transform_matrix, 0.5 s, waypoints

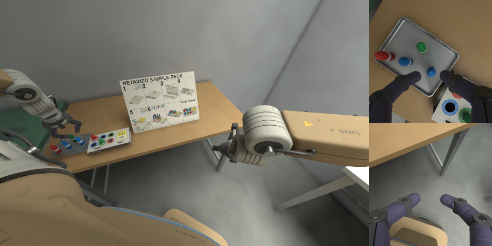R 422 10 126, 51 15 -84, 28 -96 1, 28, tips 0 -23 146, 0 22 146. L 196 710 105, 9 33 -94, 97 -25 0, 26, tips 0 22 146, 0 -21 146. Base. Camera 93 40 571, 63 31 -71, 44 -90 0
right matrix: 0.809 0.283 0.515 0.422 0.243 -0.959 0.145 0.010 0.535 0.008 -0.845 0.126; gripper: 0.028; thumb: 0.000 -0.023 0.146; index: 0.000 0.022 0.146
left matrix: 0.230 0.969 0.085 0.196 0.912 -0.246 0.329 0.710 0.340 0.002 -0.940 0.105; gripper: 0.026; thumb: 0.000 0.022 0.146; index: 0.000 -0.021 0.146
base: 0.000 0.000 0.000

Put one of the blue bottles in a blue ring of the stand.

right matrix: 0.809 0.284 0.515 0.422 0.244 -0.959 0.145 0.010 0.535 0.008 -0.845 0.126; gripper: 0.029
left matrix: 0.231 0.969 0.085 0.198 0.912 -0.246 0.329 0.711 0.340 0.002 -0.940 0.059; gripper: 0.034; thumb: 0.000 0.026 0.146; index: 0.000 -0.025 0.146
